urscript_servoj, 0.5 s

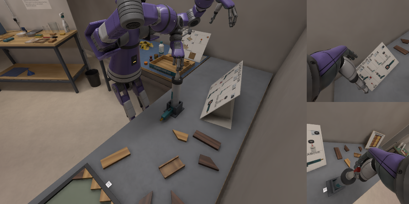R joints 136 5 -107 107 -87 97 -39, 402 21 1156, 1 1 -100, 70 -71 0, 9, tips 14 36 123, 24 59 125, 5 60 124, -10 43 56. L joints 106 59 -42 99 74 -109 30, 463 320 1333, 0 0 -100, -100 0 0, 96, tips 15 12 123, 21 -106 124, 4 -106 125, -13 -107 122. Torso joints 509. Base. Camera 789 -593 1546, -52 53 -67, 74 68 -3
servoj([2.3735, 0.0836, -1.8733, 1.8660, -1.5148, 1.6978, -0.6887]) # right
rq_move(232) # right
set_thumb([0.014, 0.036, 0.123]) # right
set_index([0.024, 0.059, 0.125]) # right
set_middle([0.005, 0.060, 0.124]) # right
set_ring([-0.010, 0.043, 0.056]) # right
servoj([1.8483, 1.0216, -0.7332, 1.7210, 1.2947, -1.8937, 0.5200]) # left
rq_move(0) # left
set_thumb([0.015, 0.012, 0.123]) # left
set_index([0.021, -0.106, 0.124]) # left
set_middle([0.004, -0.106, 0.125]) # left
set_ring([-0.013, -0.107, 0.122]) # left
set_torso([0.509])
set_base([0.000, 0.000, 0.0000])

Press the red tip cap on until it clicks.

servoj([2.3854, 0.0906, -1.8588, 1.8639, -1.4993, 1.7081, -0.7016]) # right
rq_move(255) # right
set_thumb([0.016, 0.048, 0.119]) # right
set_index([0.022, 0.052, 0.122]) # right
set_middle([0.005, 0.053, 0.122]) # right
servoj([1.8501, 1.0230, -0.7315, 1.7229, 1.2964, -1.8953, 0.5208]) # left
set_base([0.000, 0.000, 0.0001])
